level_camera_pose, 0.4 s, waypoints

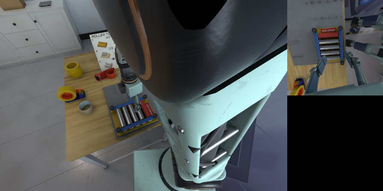R -54 514 332, 0 100 0, 55 0 -84, 70. Camera 734, 0 80 60, 100 0 0
R487629333500600500555500416070

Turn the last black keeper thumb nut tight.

done
